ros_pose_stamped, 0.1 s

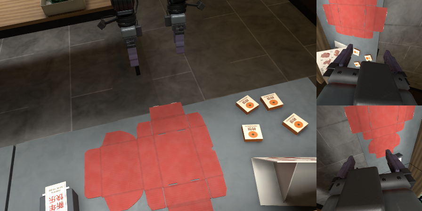R 506 -4 1212, 26 -2 -97, 96 -5 26, 94. L 492 176 1212, 27 -4 -96, -95 15 -28, 94. Base. Camera 1281 -35 1861, -62 8 -78, 22 97 -8
right_pose: {position: {x: 0.5061, y: -0.0035, z: 1.2122}, orientation: {x: 0.718, y: 0.683, z: 0.089, w: 0.096}}
right_gripper: {position: 0.0940}
left_pose: {position: {x: 0.4917, y: 0.1756, z: 1.2123}, orientation: {x: -0.642, y: 0.754, z: -0.106, w: 0.090}}
left_gripper: {position: 0.0940}
base: {forward: 0.0000, left: 0.0000, turn_left: 0.000}

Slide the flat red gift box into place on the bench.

right_pose: {position: {x: 0.5056, y: -0.0038, z: 1.2120}, orientation: {x: 0.718, y: 0.683, z: 0.089, w: 0.096}}
left_pose: {position: {x: 0.4959, y: 0.1893, z: 1.2114}, orientation: {x: -0.672, y: 0.729, z: -0.097, w: 0.088}}
